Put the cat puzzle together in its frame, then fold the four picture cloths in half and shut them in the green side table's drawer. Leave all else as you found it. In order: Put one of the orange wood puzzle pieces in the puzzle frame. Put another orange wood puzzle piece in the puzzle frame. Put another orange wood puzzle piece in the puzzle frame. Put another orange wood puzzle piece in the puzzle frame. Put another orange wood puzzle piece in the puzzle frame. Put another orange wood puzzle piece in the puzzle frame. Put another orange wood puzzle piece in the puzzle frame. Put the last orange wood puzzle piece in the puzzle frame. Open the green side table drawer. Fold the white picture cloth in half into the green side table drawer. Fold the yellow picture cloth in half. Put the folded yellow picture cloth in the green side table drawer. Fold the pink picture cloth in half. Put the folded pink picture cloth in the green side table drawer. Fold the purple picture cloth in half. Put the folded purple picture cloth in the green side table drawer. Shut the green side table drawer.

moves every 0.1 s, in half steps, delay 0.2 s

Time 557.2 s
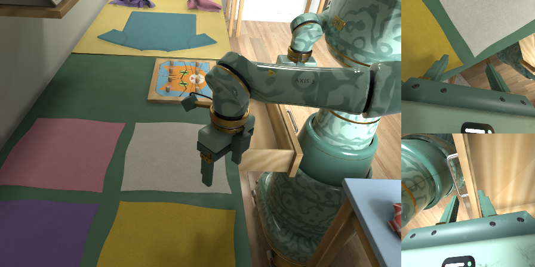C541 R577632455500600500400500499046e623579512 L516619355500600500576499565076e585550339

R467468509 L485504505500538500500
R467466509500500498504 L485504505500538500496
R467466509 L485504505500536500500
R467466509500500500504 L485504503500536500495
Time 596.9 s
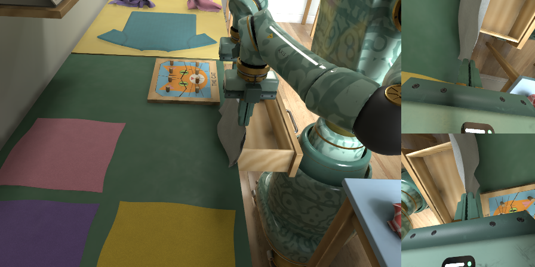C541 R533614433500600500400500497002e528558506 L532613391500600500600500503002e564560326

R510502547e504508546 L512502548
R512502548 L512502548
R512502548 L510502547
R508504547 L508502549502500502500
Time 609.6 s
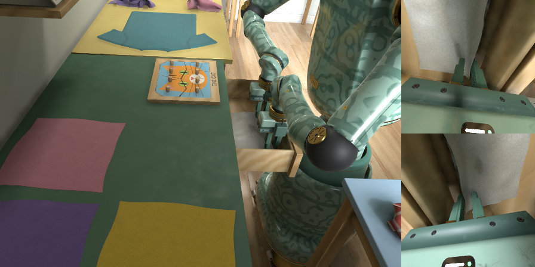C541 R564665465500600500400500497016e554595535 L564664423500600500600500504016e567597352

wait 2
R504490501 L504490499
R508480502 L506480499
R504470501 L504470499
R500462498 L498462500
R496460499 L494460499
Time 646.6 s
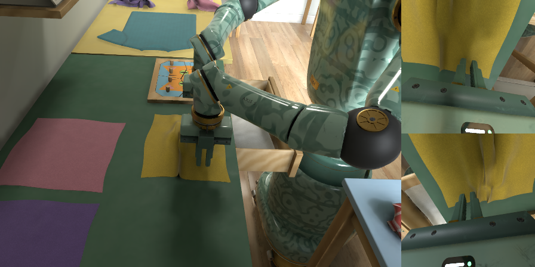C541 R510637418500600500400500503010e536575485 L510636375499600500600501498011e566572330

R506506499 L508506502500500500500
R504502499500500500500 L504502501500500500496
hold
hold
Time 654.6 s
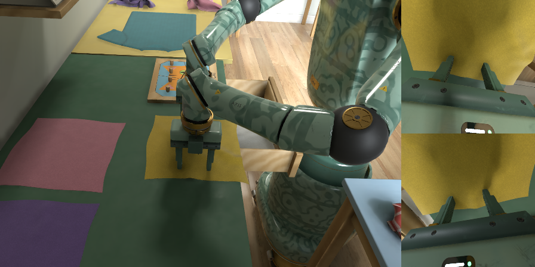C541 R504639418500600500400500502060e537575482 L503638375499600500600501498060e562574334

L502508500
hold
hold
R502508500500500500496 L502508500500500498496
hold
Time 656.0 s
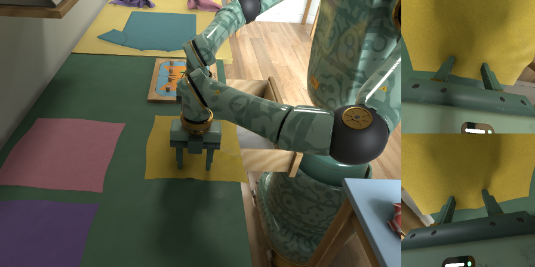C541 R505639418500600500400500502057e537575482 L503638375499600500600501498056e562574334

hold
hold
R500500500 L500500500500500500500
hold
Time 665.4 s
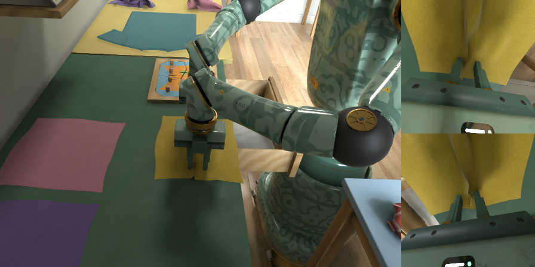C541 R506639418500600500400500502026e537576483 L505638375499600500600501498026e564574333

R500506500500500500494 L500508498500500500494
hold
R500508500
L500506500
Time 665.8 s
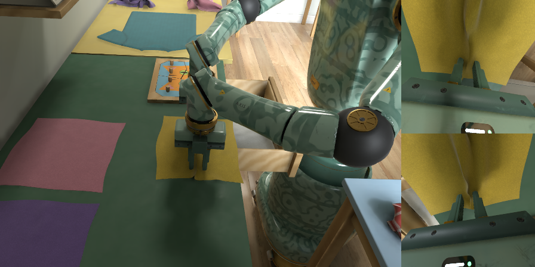C541 R507639418500600500400500501021e537576483 L505638375499600500600501498021e564574333

R500508502500502500494 L500506500498500500494
R500506502
R498506502500500500500
R498508502
R498508502500500500494 L498506500502500500494
hold
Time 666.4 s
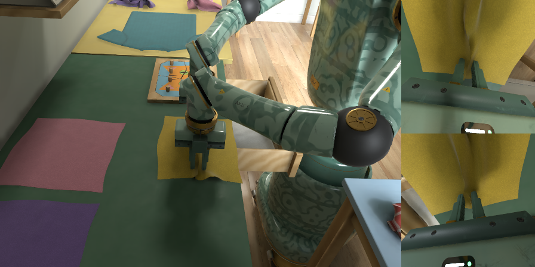C541 R507639418501600500400501502016e537576483 L505638375500600499600500498016e563574333

hold
R500506502
R500506502500500500494 L498508500500500502496
R498508502
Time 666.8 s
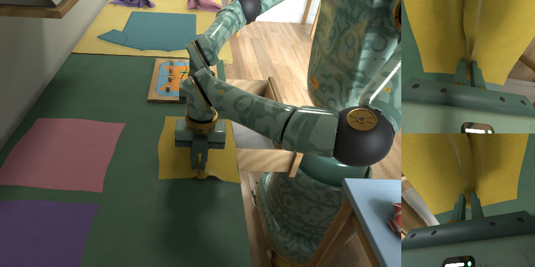C541 R507639418501600500400501502010e537576483 L505638375500600500600500498006e563574333

L498506498
hold
R498506502500500500495
hold
R500508502
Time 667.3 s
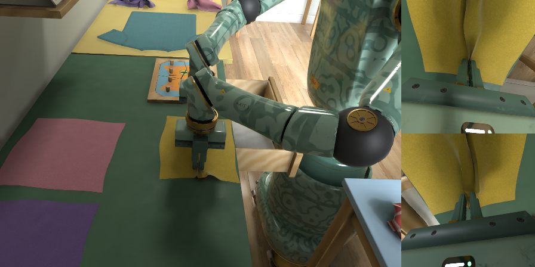C541 R507639418501600500400501502007e537576483 L505638375499600500600501498006e564574333

hold
hold
hold
R500506502
hold
R500508502 L498508498
hold
L498506498
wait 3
R500506502
hold
hold
R500508502
hold
hold
L498508498
hold
L498506498
R500506502
hold
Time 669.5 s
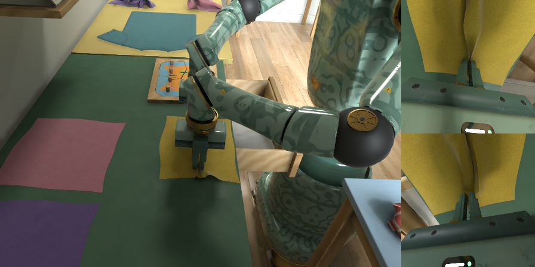C541 R506639418501600499400501502007e537576483 L505638375499600500600501498006e564574333

R500508502
hold
hold
hold
R500506502 L498508498
hold
R500508502 L498506498
hold
hold
hold
hold
hold
L498508498
R500506502
L498506498
R500508502
hold
hold
hold
hold
L498508498
hold
R500506502
L498506498
R500508502
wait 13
L498508498500500500504
hold
L498506498500500500495
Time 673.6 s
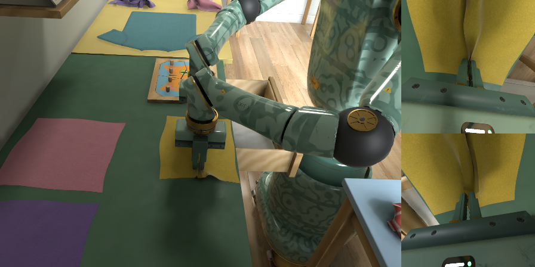C541 R506639418500600499400500502007e537576483 L505638375499600500600501498007e564574333

hold
hold
hold
hold
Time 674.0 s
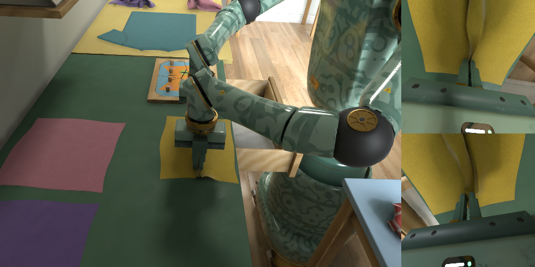C541 R506639418501600499400501502007e537576483 L505638375499600500600501498003e564574333

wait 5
R500500502 L498500500
R500492502 L498490500
R500480502 L500478500
R502472502 L502468502
R502464502 L502464500
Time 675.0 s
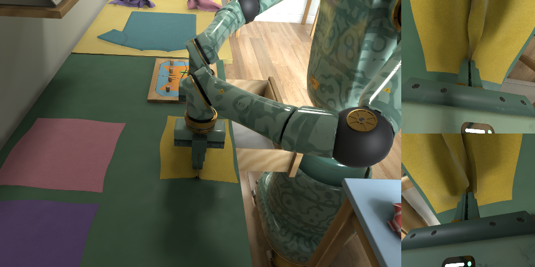C541 R506636418501600499400501502003e536575484 L505635376499600500600501498003e563573333

R502466502 L504466501
R502466500 L504466501
R502466500 L503464503
R504466501 L503466503
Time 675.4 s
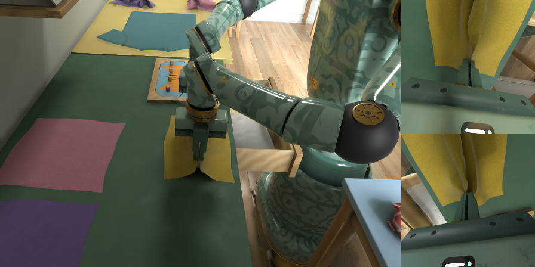C541 R506628418501600499400501502003e534572485 L505627376499600500600501498003e563569331

R503464503 L503466503
R505466503 L505466503500498500500
R509468506502498500500 L509466506500496500500
R511468506502496500500 L511468506
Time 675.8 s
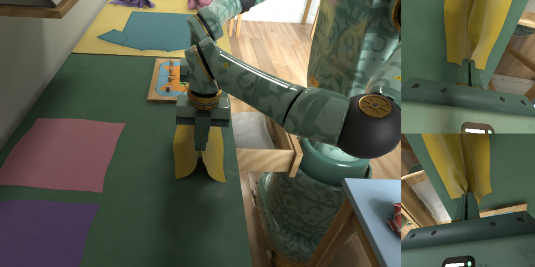C541 R507621418501600500400501501003e533568486 L506620377499600500600501499003e562565330

R511468506500496500500 L511470506498496498500
R508468508500496500500 L511470506498496498500
R510468508500496500500 L510468508500496500500
R509474506 L509474506
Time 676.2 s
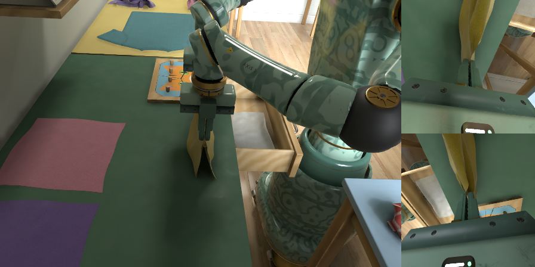C541 R509615420500600500400500499003e531564489 L508614378500600499600500501003e562561329

R507482504 L509482506500498498500
R503490503 L503490503
R502496502502498500500
R502500500
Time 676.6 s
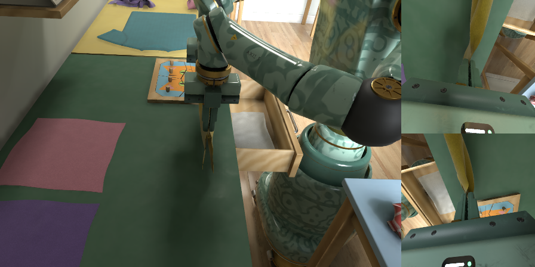C541 R510611421500600500400500498003e530562491 L510609379500600500600500503003e561559329

R502500498500500500500
hold
hold
hold
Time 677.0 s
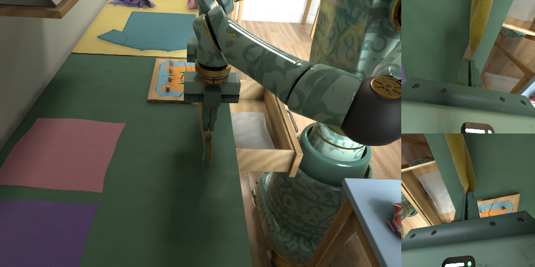C541 R511611421500600501400500497003e530562490 L510609379500600500600500503003e561559329

hold
hold
hold
hold
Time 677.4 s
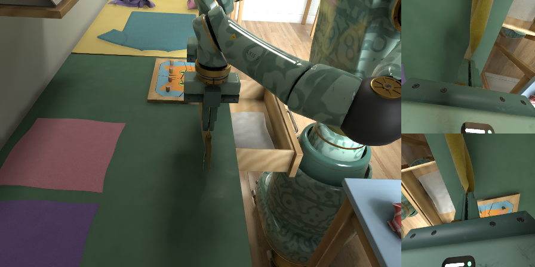C541 R511611421500600500400500497003e530562490 L510609379500600500600500503003e561559329

hold
hold
hold
hold
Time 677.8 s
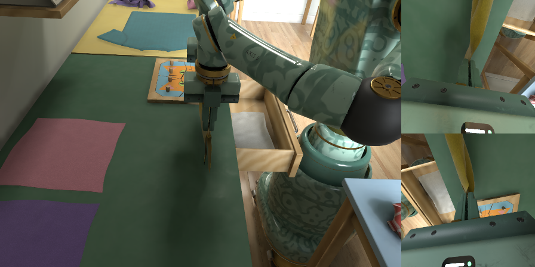C541 R511611421500600500400500497003e530562490 L510610379500600500600500503003e561559329

R509498504 L511498505
R520498511 L523498507
R531498515 L532498511
R539498517 L540498515
R543498518 L546496516500500500500
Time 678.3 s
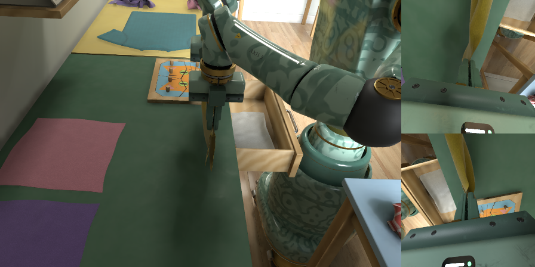C541 R516610423500600500400500497003e529562493 L515609381500600500600500503003e563559327

R543498520 L546496516
R545496520498500498500 L544498516500500500500
R543498520 L543498518
R537500527 L538498525
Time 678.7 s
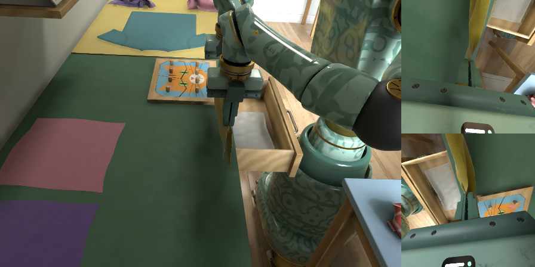C541 R524610427500600500400500497003e528561499 L524609384499600499600501503003e565558325

R532502534 L530500531
R524504538 L524504538500500500500
R522504540e502508537 L522504542
R524504542 L522504542
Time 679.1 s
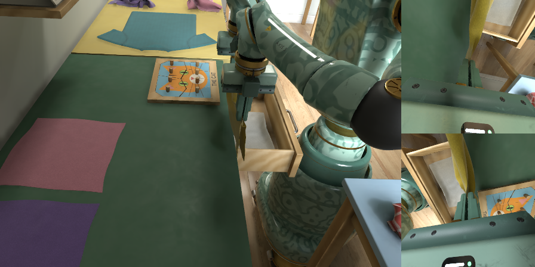C541 R531611434500600499400500497003e528561507 L531609391499600499600501503003e563558326

R524506542 L522504542
R522506542 L522504542
R521506544 L522504542
R515508544 L515508542
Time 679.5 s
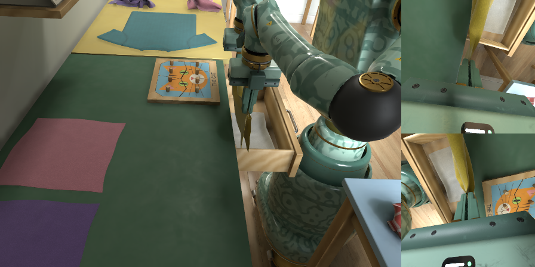C541 R536612444500600499400500497003e529562516 L536611401499600499600501503003e558559332

R507512543 L507512543
R503514544 L503514544
R502514546e517516545 L503514544e477520538
R502514546e519518543 L503514544
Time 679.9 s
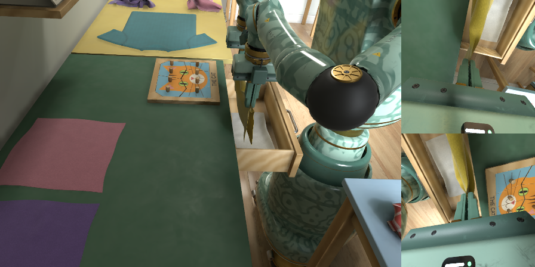C541 R538615454501600499400501497003e531564525 L537614411500600499600500503003e552560339

R503516544 L503516544
R502524535 L501522535
R500532527 L499530522
R498538518502500500500 L499538514
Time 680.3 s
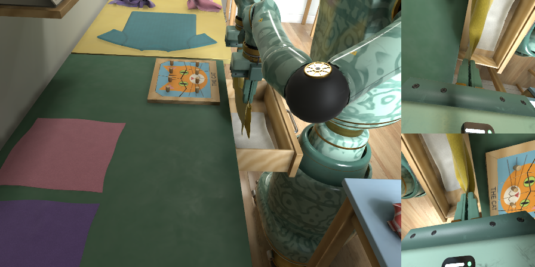C541 R538619462501600499400501497003e536568535 L537617419500600499600500503003e548565348

R497544512 L498544510
R499546506 L499546504
R498546502 L498546500
R496546501 L498546498
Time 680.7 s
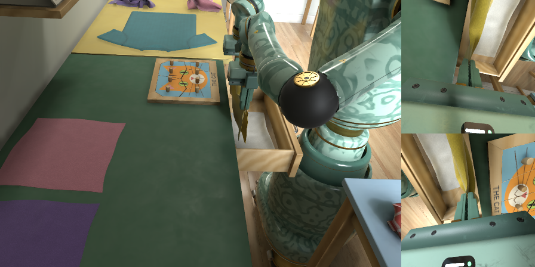C541 R537629465501600500400501497003e539574537 L537628422500600500600500503003e549571350

R496544499 L498544498
R498536500e517528498 L498536498
R500524500 L499526496
R500512500
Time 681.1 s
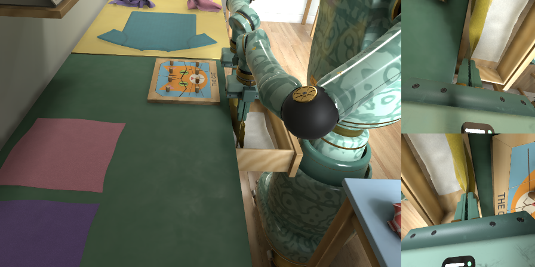C541 R537638465501600500400501497003e543581537 L536637422500600500600500503003e552578351

L498504498
hold
hold
hold
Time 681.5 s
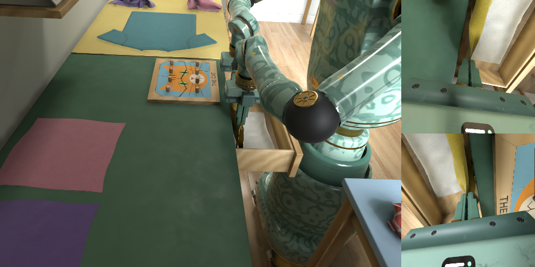C541 R537639464501600499400501497003e544582537 L536638421500600500600500503003e552579351

hold
hold
hold
hold
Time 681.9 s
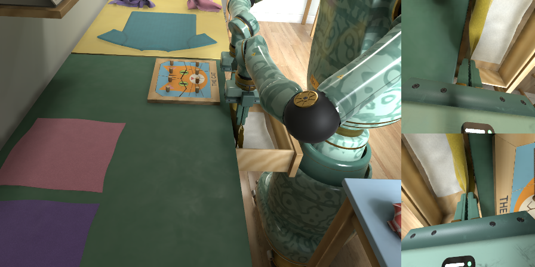C541 R537639464501600499400501497003e544582537 L536638421499600500600501503003e552579351

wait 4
R502504500 L504504499
R506510501 L506510499
R510516502 L510514500
R514518501 L514518501
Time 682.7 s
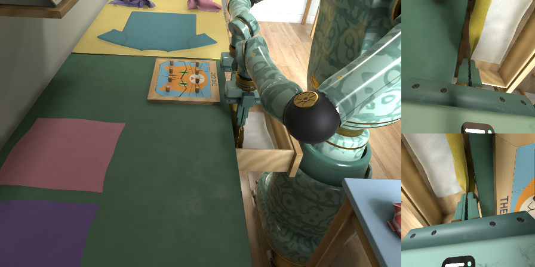C541 R537641464501600499400501497003e544582537 L537640421500600500600500503003e553579351

R518518502 L518518500e513520499
R520518500 L520518500
R520518500 L522518501
R522518503 L520516500
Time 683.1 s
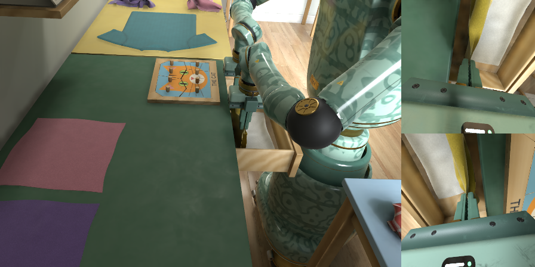C541 R541645464501600499400501497003e546585537 L541644422499600500600501503003e555583351

R520518502 L520516500
R518516500 L520518500
R520516500 L521518498
R520518502 L521516498
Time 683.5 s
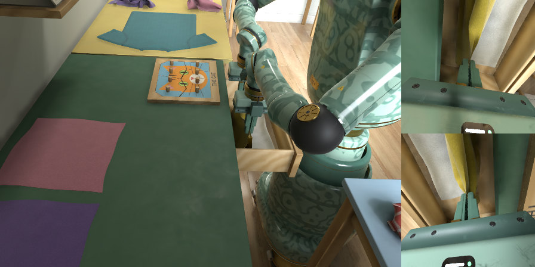C541 R545649465501600499400501497003e548588537 L545647422500600500600500503003e557586351

R520518502 L520516500
R520518500 L520518500
R520518500 L520518500
R520518502 L521518498
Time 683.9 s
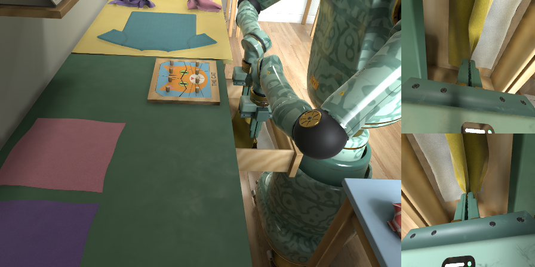C541 R549653465501600499400501497003e551591537 L549651422500600500600500503003e559589351

R520518502 L523518499
R520518500 L520516500
R520516500 L520516500
R518516502 L520516500
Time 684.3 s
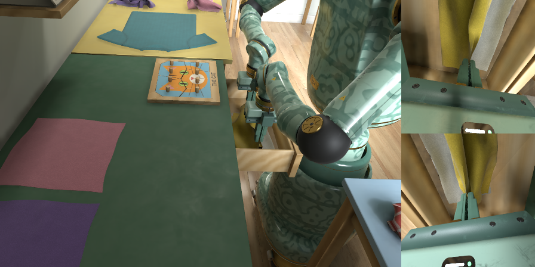C541 R554657465501600499400501497003e553594537 L553656422499600500600501503003e562591351

R516514501 L515512499
R512510503 L512510501
R506504501
hold
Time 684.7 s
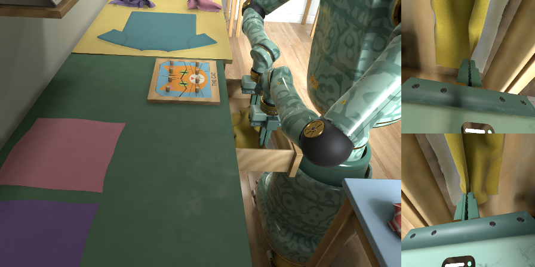C541 R557660465501600499400501497003e555595537 L557659422500600500600500503003e564594351

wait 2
R502502500 L502500498
R504504501 L504502499
R508504502 L506504499
R508506502 L508506500
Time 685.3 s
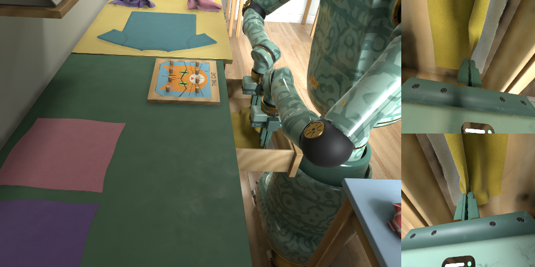C541 R558660465501600499400501497003e556596537 L557659422500600500600501503003e564594351

R508506500 L508508500
R510506500 L509506498
R510508502 L509506498
R508508502 L510506500
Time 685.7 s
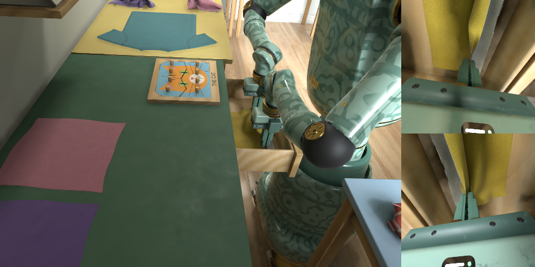C541 R560662465501600499400501497003e557597537 L559661422500600500600500503003e565595351

R508506502 L508506500
R510506502 L508506500
R510508500 L509508498
R508506502 L509506498
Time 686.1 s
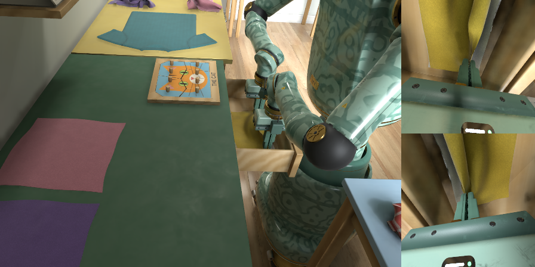C541 R561663465501600499400501497003e558598537 L561662422500600500600500503003e566596351

R506504501 L506504499
hold
R502502502502500500500
L500500498
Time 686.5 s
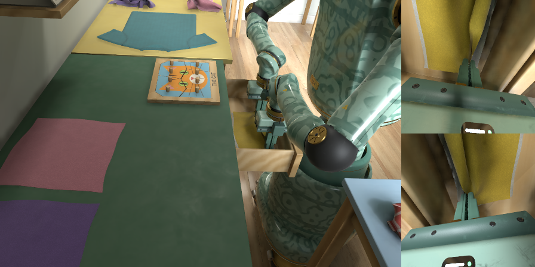C541 R563664465501600499400500497003e558598537 L562663422500600500600500503003e567597351

hold
R500500500500500500500
hold
hold
hold
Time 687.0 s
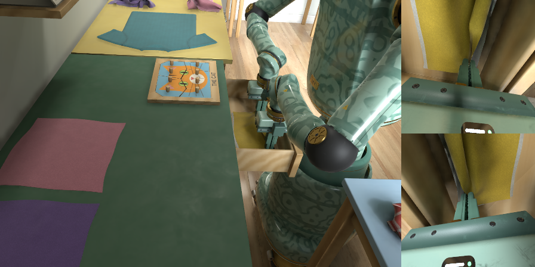C541 R563664465500600499400500497003e558598537 L562663422500600500600500503003e567597351

R502500502500500500512 L500498500500500502514
L500500500500500502513
hold
hold
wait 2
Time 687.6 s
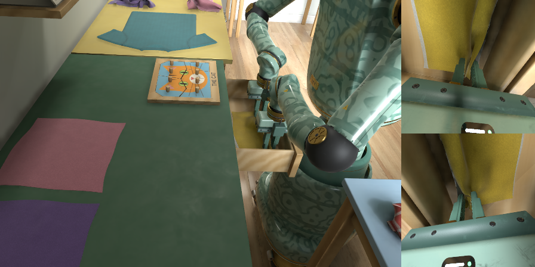C541 R563664465500600499400500497015e559598538 L562664422499600500600501503016e567597351

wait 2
R506498499 L508496500
R515494499 L514490501
R516486500502500500500 L514484501
R513478499 L510476502
R506472499 L506470501
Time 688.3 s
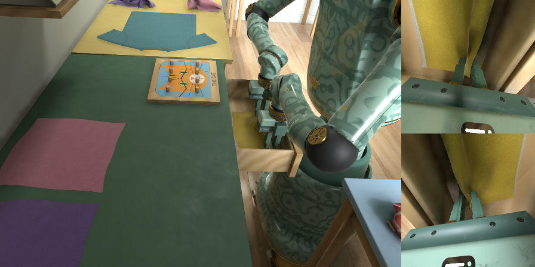C541 R565663465500600499400500497015e559599537 L564662422499600500600501503016e567597351

R500468500 L500468500
R494468501 L494468499
R494468499 L494468501
R490468500 L492470500
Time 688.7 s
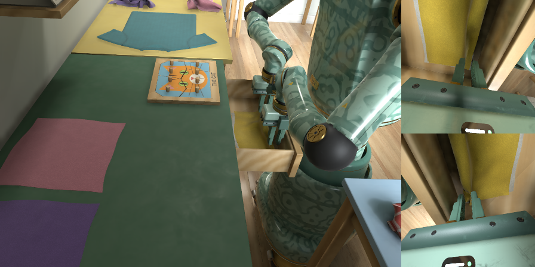C541 R565656465500600500400500497015e556597537 L564655422499600500600501503016e565594350

R488470499 L485470501
R486470499 L484472500
R486472499 L485472501
R484470499 L485470501
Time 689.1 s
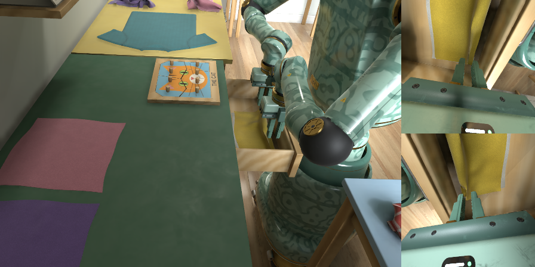C541 R562649465500600500400500497015e553593537 L562648422499600500600501503016e561590350

R486470499 L484470499
R486470499 L484470499
R485472501 L486472499
R488478499 L489478502
